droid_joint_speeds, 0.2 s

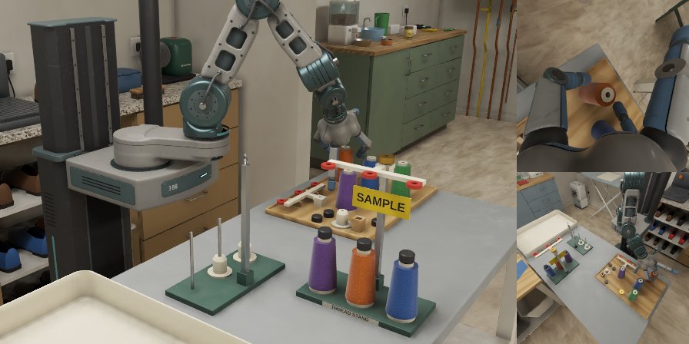R joints -24 -9 19 130 -37 11 36, 397 426 907, -12 63 -77, 98 19 0, 62, tips 0 -40 157, 124 0 138, 0 40 157, -124 0 138. Torso joints 574. Base. Camera 1130 -1015 1398, -55 77 -33, 81 58 1

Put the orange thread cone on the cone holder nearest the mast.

[0.00, 0.00, 0.01, 0.00, 0.00, -0.01, -0.01, 0.67, 0.000, 0.021, 0.000, 0.000, 0.000, 0.000, 0.000, -0.028, 0.002, 0.000, 0.000, 0.000, 0.000, 0.000, 0.000, 0.00]
